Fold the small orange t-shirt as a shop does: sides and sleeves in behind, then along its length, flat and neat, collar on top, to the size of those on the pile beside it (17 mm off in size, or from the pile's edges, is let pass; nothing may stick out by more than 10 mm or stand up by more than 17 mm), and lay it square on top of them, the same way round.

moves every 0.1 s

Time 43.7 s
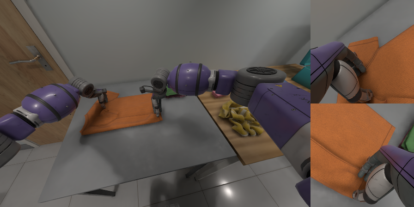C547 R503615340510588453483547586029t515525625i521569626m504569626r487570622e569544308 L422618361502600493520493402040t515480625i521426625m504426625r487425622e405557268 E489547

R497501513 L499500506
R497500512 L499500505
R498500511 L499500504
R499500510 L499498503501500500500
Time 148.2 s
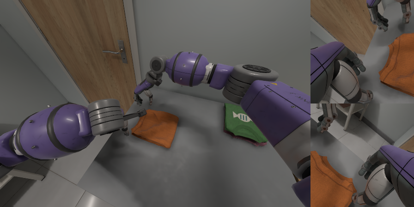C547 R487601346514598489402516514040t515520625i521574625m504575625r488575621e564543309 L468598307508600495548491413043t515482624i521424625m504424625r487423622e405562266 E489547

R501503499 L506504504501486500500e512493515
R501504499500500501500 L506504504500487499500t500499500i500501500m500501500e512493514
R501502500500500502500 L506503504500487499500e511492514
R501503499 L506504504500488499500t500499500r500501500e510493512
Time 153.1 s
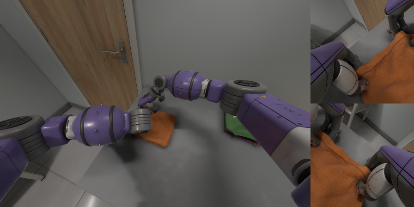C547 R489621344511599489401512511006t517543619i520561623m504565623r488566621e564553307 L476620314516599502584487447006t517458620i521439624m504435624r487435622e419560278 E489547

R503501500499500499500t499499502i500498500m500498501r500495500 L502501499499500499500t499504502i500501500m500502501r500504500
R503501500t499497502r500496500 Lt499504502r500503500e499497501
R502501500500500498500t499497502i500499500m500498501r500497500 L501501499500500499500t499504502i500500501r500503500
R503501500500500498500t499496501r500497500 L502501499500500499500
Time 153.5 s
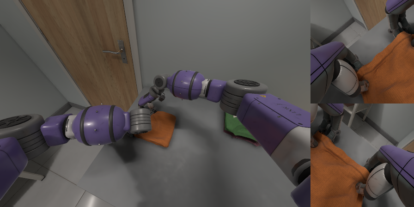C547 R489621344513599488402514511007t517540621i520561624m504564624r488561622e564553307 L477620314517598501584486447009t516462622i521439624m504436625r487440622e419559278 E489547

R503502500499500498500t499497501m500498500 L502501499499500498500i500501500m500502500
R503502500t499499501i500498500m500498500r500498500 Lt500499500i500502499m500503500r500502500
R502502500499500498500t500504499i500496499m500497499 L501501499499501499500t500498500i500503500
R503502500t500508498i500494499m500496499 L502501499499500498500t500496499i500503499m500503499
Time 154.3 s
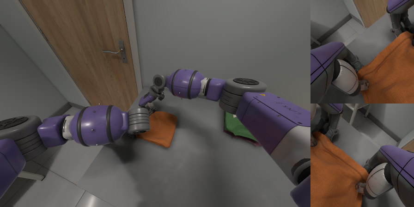C547 R491621344517598487402518511003t517541622i521559624m504560625r487557622e563552307 L478620313522598500583482447004t516460622i521442624m504439625r487444622e418560277 E489547

Rt499503499i500496499m500498499 Lt500496499i500503500
Rt499504499 Lt500494498i500504499
Rt500510497i500492498m500496499 Lt501487495i499508497m500505498
Rt500514494i499490496m500494498 Lt501483493i499510496m500507498
Rt502522489i499485494m501492497r500499500 Lt503476489i499514495m500509497
Rt502523489i499484494m501491497r500498500 Lt503475488i500514494r500501500
Rt502524488i499484493 Lt503475488i500515494m501509497
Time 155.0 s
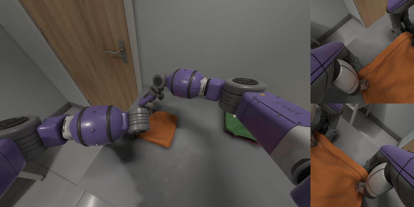C547 R491621344517598487402519511002t517542622i521558625m504559624r487556622e563552307 L478620313522598500583482447002t516460622i521443624m504441625r487444622e418560277 E489547

Ri499483493 Lt503474487i499516493m501509496r500502500
Rt502525488m500491496
Ri500482493r500499500 Lm500510496
hold
Rr500498499
Rt502526487m501491496 Li499517493r500501500
Ri500481492
R501502500r500499500
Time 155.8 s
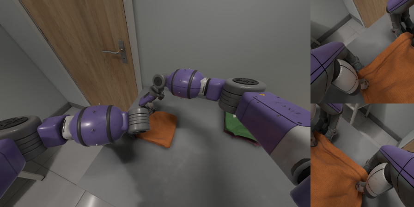C547 R491621344517598487402519511001t517542622i521558625m504558625r487553621e563552307 L478620313522598500583482447002t516460623i521444625m504442625r487447622e418560277 E489547

R501501500 L500500500t503473487
R501499500500500501500m500490496 L501498500499500501500
R501496500501500501500t501526487 L501495500500500501500
R501493500501500501500 L501493500501500502500m501510496
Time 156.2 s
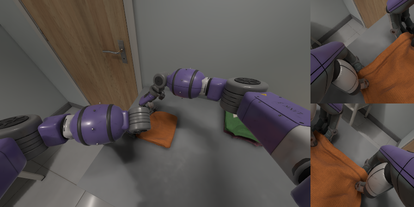C547 R491620344516598487402518511001t518542623i523558625m504557625r487553622e564552307 L478619313521598500583482447001t516459623i521443625m504442625r487447622e418559278 E489547

R501490500501500502500 L500490500501500502500r500501500
R501489500 L501489500500500502500
R501489500500500502500 L501488500501500502500i499518493
R501489499501500502500 L501489499501500502500
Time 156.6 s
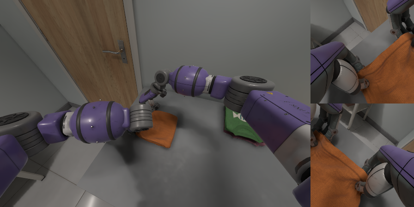C547 R491615344513598488402515511001t518542623i523558625m504557625r487552622e567550307 L479614313518598501583486447001t517460623i523444625m505443625r487448622e419558279 E489547

R501490499501500502500 L501490499500500502500e502490505
R501491500500500502500 L501491500500500502500t502472486m500510495e503487507
R500494500 L500494500r500501500e502489505
R500496500500500501500 L500496500e501491504
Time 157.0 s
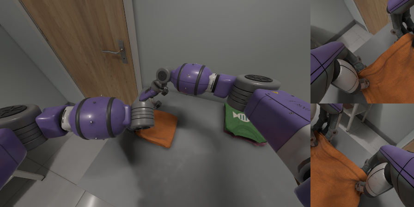C547 R491611344511599489401512511001t518542623i523558625m504557625r487552622e569549307 L479611313516599502584488447001t518460623i525445625m504443625r487449622e420554281 E489547

Lm500510496
hold
hold
Lt502471486
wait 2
R501498500 L500498500i495518492m501510495
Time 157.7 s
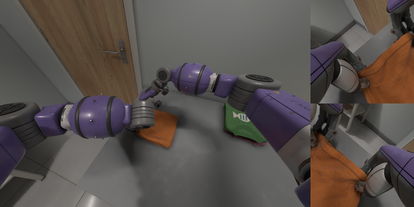C547 R491611344511599489401512511001t518542623i523558625m504557625r487552622e569549307 L479611313516599502584488447000t518459623i525445625m504443625r487449622e420552282 E489547

R501496500 L501496500500500501500r500501500
R502492500501500501500 L501492500e502492504
R503489499 L502489499501501501500t502473486i491513494m501510496e503487505
R504486499500501501500 L503486499501501502500e504482507
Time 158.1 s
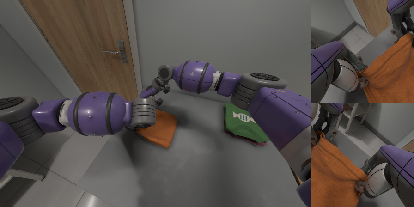C547 R492607344509599490401511511001t518542623i523558625m504557625r487552622e571548306 L480607313514599502583489446000t515456622i525446625m504444625r487450622e421549283 E489547

R504484499500501502500 L503484499i492515493e506477508
R504483499501501502500 L503482499500501502500i496518492m500511495e506474508
R504480499501501502500 L504480499501501502500e507473508
R505481498500501502500 L504481499501501502500e508473507
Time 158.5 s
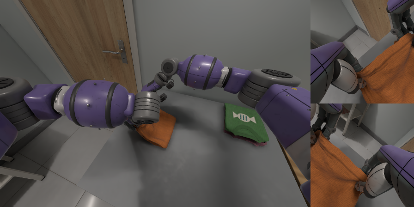C547 R494599343506599491401508513001t518542623i523558625m504557625r487552622e575545306 L481599312511599504583493445000t511456622i518444626m503443626r487450622e424538286 E489547

R505481499500501502500 L504480500500501502500e509472506
R505482500501501502500 L504482500500501502500e507473504
R504483499 L503484499e506474502
R503484499500500501500 L503484499500500501500e508476502
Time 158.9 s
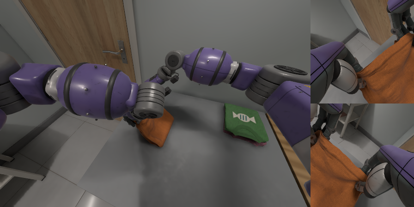C547 R496593343504600492401505514001t518542623i523558625m504557625r487552622e579542305 L482592312509600504583495444000t511456622i518444626m502443626r487450622e427527288 E489547

R503488499500500501500 L503487499500500502500e507482502
R503492499 L502491500e506487501
R501493500500501501500 L501494500e504488500
Re502497499
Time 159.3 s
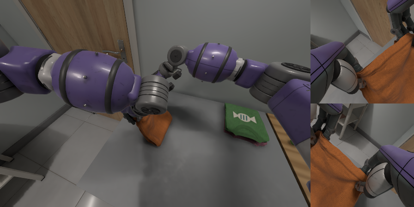C547 R497588342502600492401504515001t518542623i523558625m504557625r487552622e581540304 L483587312507600504583496444000t511456622i518444626m502443626r487450622e429520289 E489547

R500500500500500500500 L500499500500501500500
L500499501
L500501500500500500500
hold
hold
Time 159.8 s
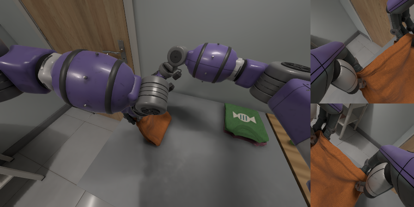C547 R497588343502600492401504515001t518542623i523558625m504557625r487552622e581540305 L483588312507600504582497443000t511456622i518444626m502443626r487450622e429519289 E489547

hold
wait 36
R501497500 L500498500
R502495500501501501500 L501495500
R503491499 L501491500501501501500
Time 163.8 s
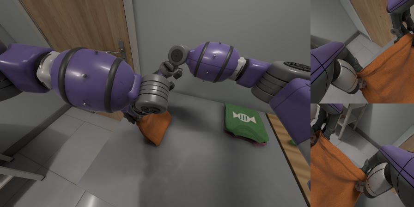C547 R497587343502600492401503515001t518542623i523558625m504557625r487552622e581539304 L483586312507600504582497443000t511456622i518444626m502443626r487450622e429519289 E489547

R504488498500502502500t501526487 L502487499501502502500
R506484499501503502500 L503484499501503503500
R507482499501503502500 L503482500501503503500
R507481498501503503500e506496498 L504481500501503503500e505480498
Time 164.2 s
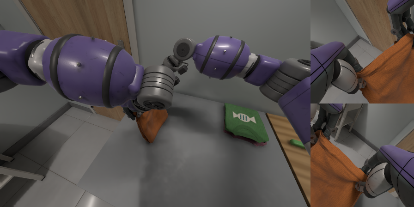C547 R499580342498600494402500519001t518542623i523559625m504557625r487552622e585537303 L484579312503600506580501440000t511456622i518444626m502443626r487450622e431515288 E489547

R507481498501504503500e513492494 L503481499501504503500e507474497
R508481497501504503500 L503481500501504503500e507478496
R508482497502504504500 L503482500502504503500e505482496
R507485498502504504500 L503485500502504503500e505483496
